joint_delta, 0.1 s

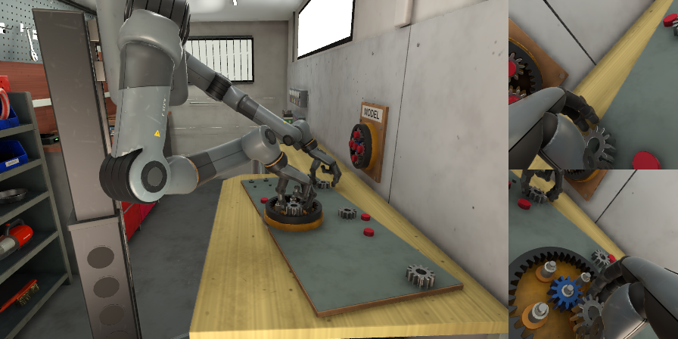R joints -20 22 -37 119 -22 -66 52, 401 -159 926, -1 -1 -100, 99 -17 -1, 40, tips 17 17 124, 26 73 124, 6 76 124, -14 43 56. L joints 55 29 -84 61 58 -24 21, 663 55 887, 0 0 -100, -78 62 0, 55, tips 17 -11 124, 27 -83 125, 6 -82 124, -13 -40 66. Torso joints 842. Base. Camera -20 -846 1278, 38 88 -29, 92 -40 -2

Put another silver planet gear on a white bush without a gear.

R500499500492498507503485t501520496i499491498m500491497r500500500 L500500500501499500500499t500500500i500500500m500500500r500500500
